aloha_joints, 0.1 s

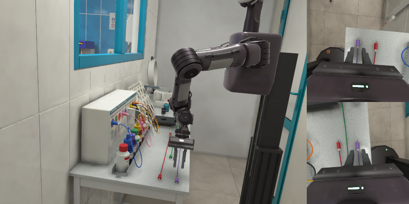R joints 81 20 -133 105 -73 -20 90, 319 -219 63, -1 -42 -91, -100 2 1, 23. L joints 81 30 -133 107 -72 -26 82, 323 265 64, 1 42 -91, 100 -1 0, 23. Torso joints 864. Base. Camera 330 1217 555, 13 -97 -22, -99 -15 8
[1.421, 0.523, -2.317, 1.870, -1.257, -0.453, 1.429, 0.21, 1.422, 0.354, -2.314, 1.829, -1.276, -0.351, 1.574, 0.21, 0.864, 0.000, 0.000, 0.000]

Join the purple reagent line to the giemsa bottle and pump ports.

[1.421, 0.522, -2.316, 1.870, -1.258, -0.452, 1.430, 0.21, 1.423, 0.354, -2.314, 1.830, -1.277, -0.350, 1.574, 0.21, 0.864, 0.000, 0.000, 0.000]
